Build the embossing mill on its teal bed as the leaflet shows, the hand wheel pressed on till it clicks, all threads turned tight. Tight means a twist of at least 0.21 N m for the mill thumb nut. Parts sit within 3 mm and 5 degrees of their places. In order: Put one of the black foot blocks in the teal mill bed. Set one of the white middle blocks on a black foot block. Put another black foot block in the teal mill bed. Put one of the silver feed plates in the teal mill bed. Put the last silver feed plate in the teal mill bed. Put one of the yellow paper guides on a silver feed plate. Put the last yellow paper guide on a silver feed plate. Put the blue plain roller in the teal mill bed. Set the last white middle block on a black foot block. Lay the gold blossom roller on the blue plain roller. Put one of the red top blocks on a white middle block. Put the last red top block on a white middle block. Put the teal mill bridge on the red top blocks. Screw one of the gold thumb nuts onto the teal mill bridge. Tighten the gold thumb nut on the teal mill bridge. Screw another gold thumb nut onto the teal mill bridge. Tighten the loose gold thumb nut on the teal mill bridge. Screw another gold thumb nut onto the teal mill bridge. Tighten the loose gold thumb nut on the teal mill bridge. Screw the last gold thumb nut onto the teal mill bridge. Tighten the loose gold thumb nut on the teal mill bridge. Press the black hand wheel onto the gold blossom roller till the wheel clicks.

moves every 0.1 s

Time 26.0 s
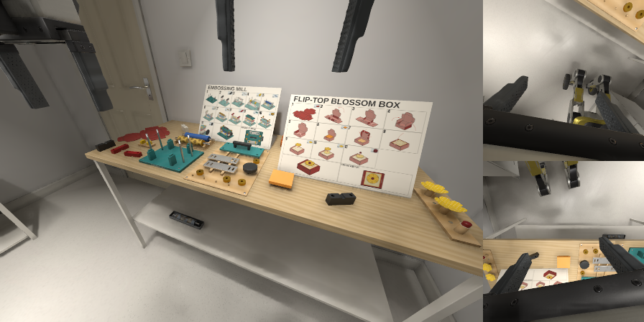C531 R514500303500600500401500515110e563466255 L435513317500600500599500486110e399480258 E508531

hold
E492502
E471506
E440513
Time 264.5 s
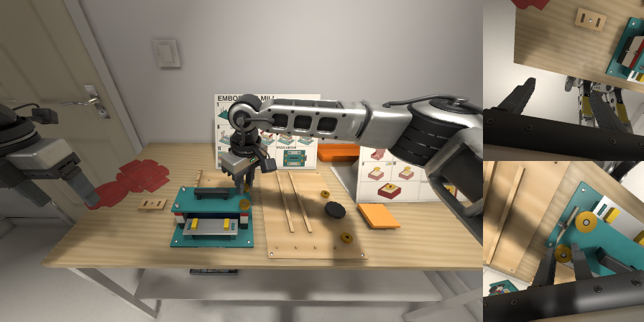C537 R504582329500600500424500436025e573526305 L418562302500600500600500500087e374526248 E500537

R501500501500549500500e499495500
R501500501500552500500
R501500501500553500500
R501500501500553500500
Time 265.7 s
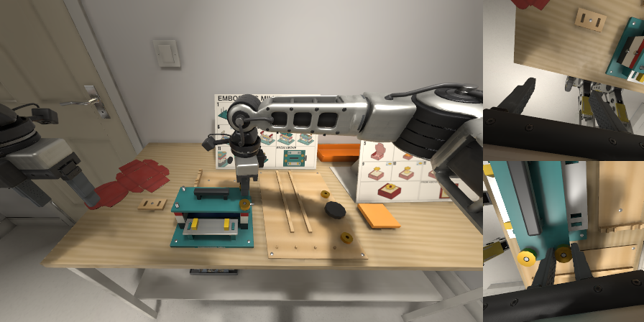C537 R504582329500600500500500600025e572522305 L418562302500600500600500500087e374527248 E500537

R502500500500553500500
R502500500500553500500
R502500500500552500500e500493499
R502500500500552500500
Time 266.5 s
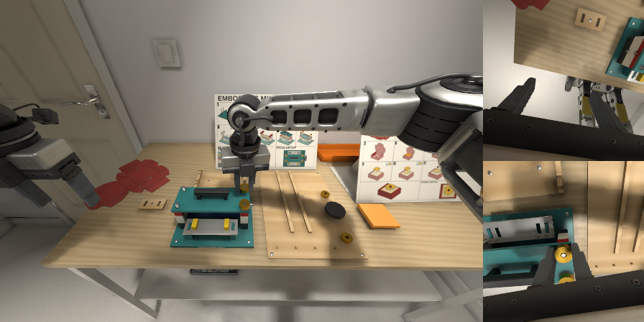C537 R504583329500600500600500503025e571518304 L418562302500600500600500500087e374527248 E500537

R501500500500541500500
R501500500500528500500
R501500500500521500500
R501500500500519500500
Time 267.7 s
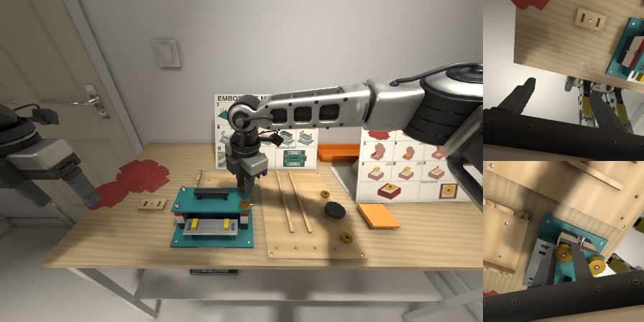C537 R505583329500600500555500417025e571515304 L418562302500600500600500500087e374527248 E500537

R500500500500514500500
hold
hold
R500500500500502500512
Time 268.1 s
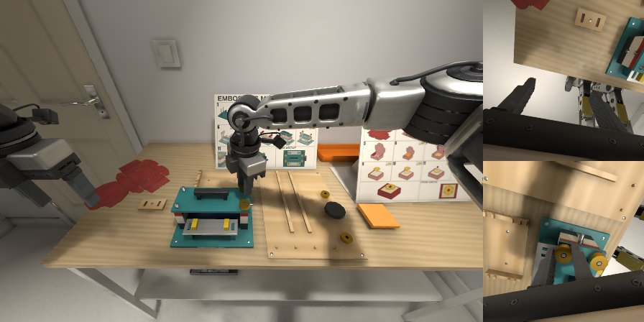C537 R505583329500600500546500411026e571515304 L418562302500600500600500500087e374527248 E500537

hold
hold
hold
hold
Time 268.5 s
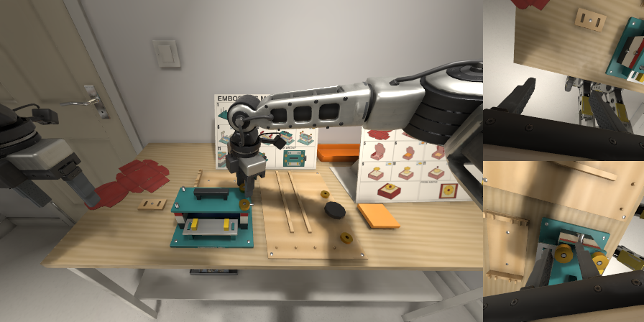C537 R505583329500600500545500411038e571515304 L418562302500600500600500500087e374527248 E500537

R500492500
R500483500
R500485500
hold
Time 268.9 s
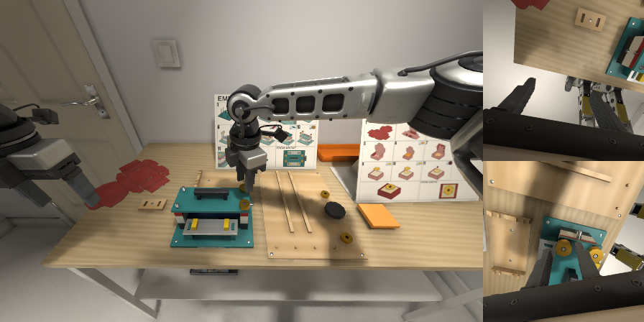C537 R505578329500600500545500410038e571513303 L418562302500600500600500500087e374527248 E500537

hold
hold
R509494497500494500508
R519489493500489500500
R527493491500485500500
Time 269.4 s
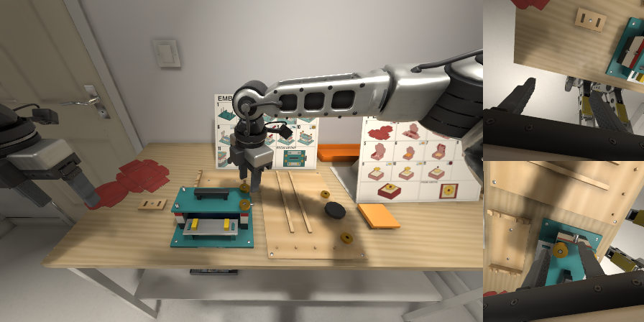C537 R508575328500600500552500414046e575511302 L418562302500600500600500500087e374527248 E500537

R530500490500483500500
R531505490500482500500
R531507489500482500500
R532508489499482500500
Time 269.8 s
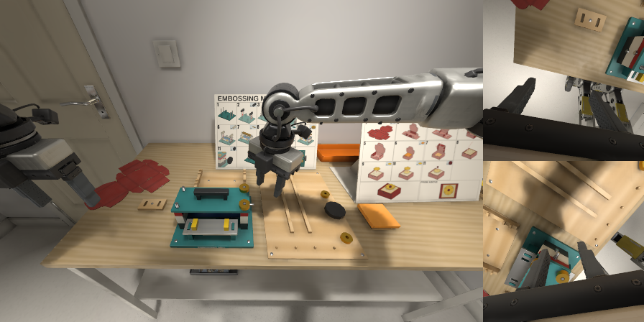C537 R522577324500600501572501431046e588513298 L418562302500600500600500500087e374527248 E500537

R532509489499482500500
R532510489500482499500
R531511490500482499500e527504483
R531511490500483500500
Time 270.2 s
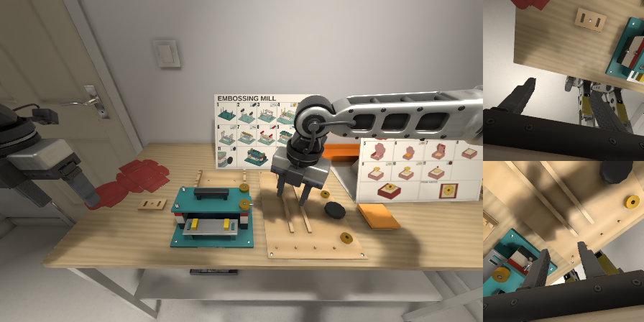C537 R535581319500600500588500453046e601516291 L418562302500600500600500500087e374527248 E500537

R531511490500483500500
R532512489500482500500
R532512489500482499500
R531513489500482499500
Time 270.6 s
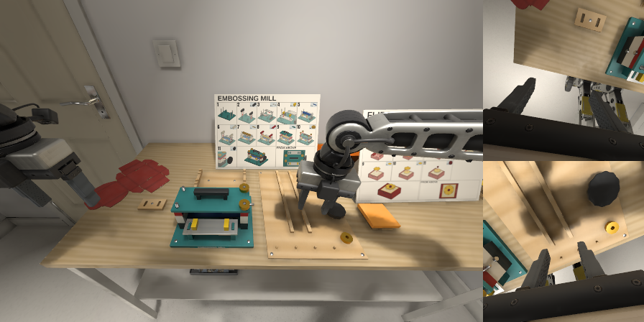C537 R549586314500600500597500477046e612520281 L418562302500600500600500500087e374527248 E500537

R531514489500482500500
R531514490500482500500
R531514490500482499500
R530515490499483499500
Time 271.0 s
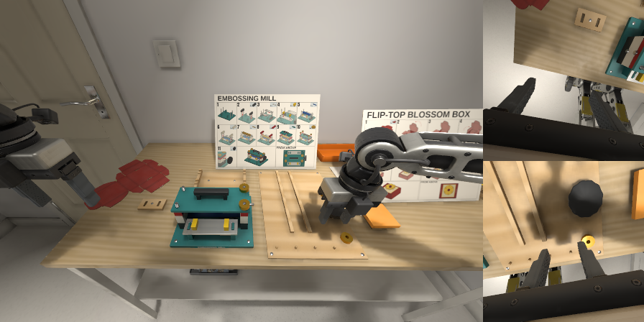C537 R562592310500600500600500505046e621524270 L418562302500600500600500500087e374527248 E500537

R527515491499485500500
R522514493500487500500
R517512494500490500500
R509507497500495500500
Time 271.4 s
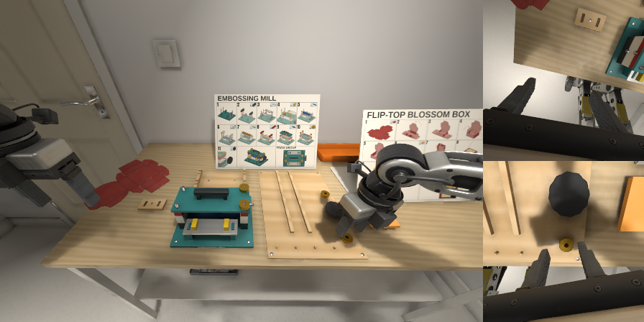C537 R572598306500600500597500524046e626528261 L418562302500600500600500500087e374527248 E500537

R503502499
hold
hold
R500503500500507500500
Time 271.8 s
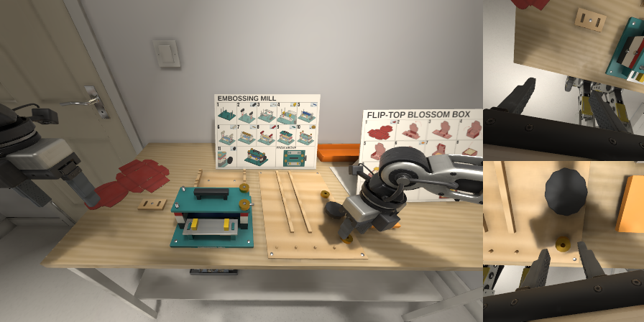C537 R573599306500600500597500524046e627528260 L418562302500600500600500500087e374527248 E500537

R500507500500515500500e498498503
R500511500500517500500
R500512500500515500500
R499514499500509500500
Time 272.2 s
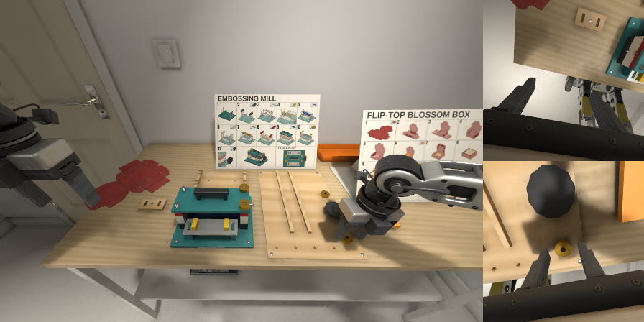C537 R573603306500600500600500501046e626528261 L418562302500600500600500500087e374527248 E500537

R500514500
R500509500
hold
hold
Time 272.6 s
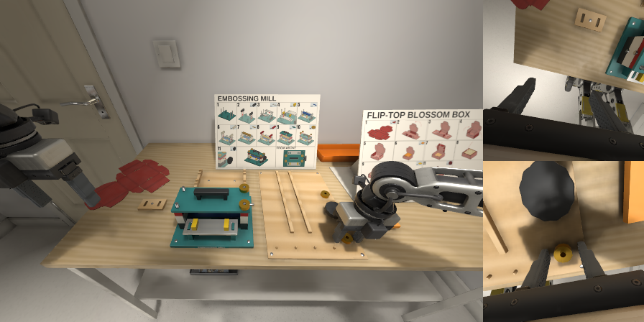C537 R573607306500600500600500500046e626530262 L418562302500600500600500500087e374527248 E500537

R500500500500500500460
R500500500500500500460
R500500500500500500469
hold
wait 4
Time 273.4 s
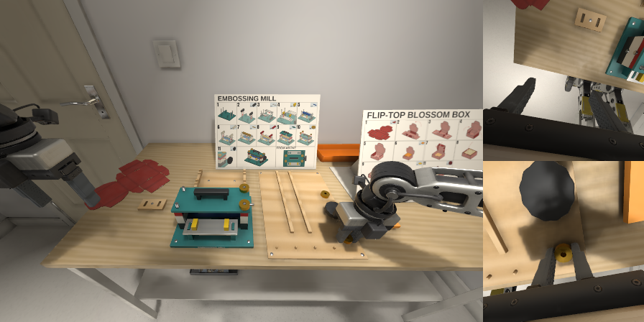C537 R573607306500600500600500500026e626530262 L418562302500600500600500500087e374527248 E500537

R497487500500499500500
R492474500500497500500
R481469502500491499500
R470472503500485499500
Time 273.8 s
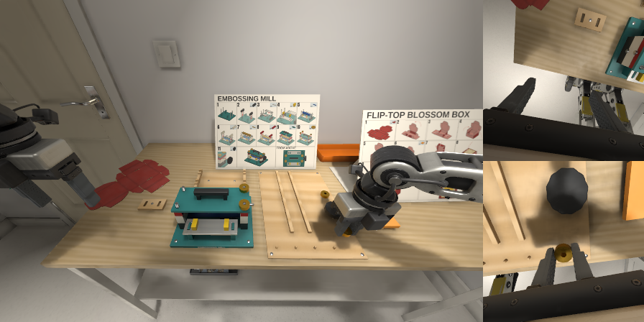C537 R567596307500600500600500510026e625527264 L418562302500600500600500500087e374527248 E500537

R463476503500483500500
R461480503500482500500e478485532
R460483503500482500500
R460485503500481501500
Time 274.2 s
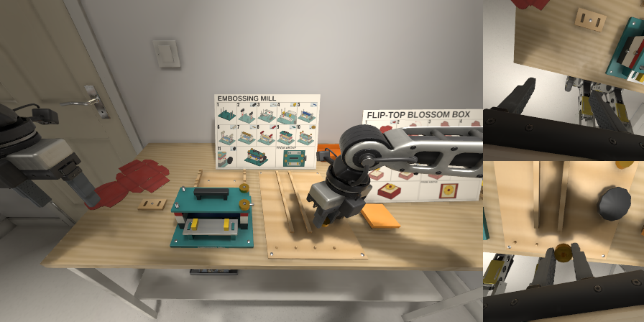C537 R550588308501600500593499536026e616521277 L418562302500600500600500500087e374527248 E500537

R461486503499481501500
R461486503500482500500
R461487503500482500500
R461488504500482501500e467490523
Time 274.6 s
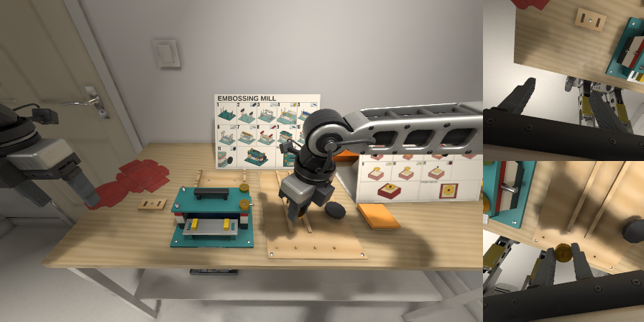C537 R533582309501600500580500560026e604517289 L418562302500600500600500500087e374527248 E500537

R461489503500482501500
R461489503500482500500
R460489503500481500500
R460489503500481500500
